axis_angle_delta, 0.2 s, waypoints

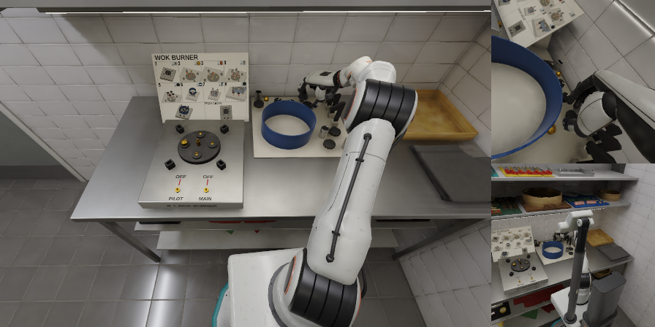R 823 -225 92, 23 -1 -97, 83 52 19, 35, tips 22 37 176, 33 94 178, 9 93 178, -14 57 94, -30 55 84. Base. Camera 17 148 711, 60 -6 -80, -10 -100 0

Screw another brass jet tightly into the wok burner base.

position: -0.4 -0.3 -0.3; rotation: 0.02 0.98 0.21 3.2; gripper: 3.4; thumb: 0.0 0.2 0.0; index: 0.0 0.0 0.0; middle: 0.0 0.1 0.0; ring: -0.1 0.0 0.0; little: 0.0 0.0 0.0
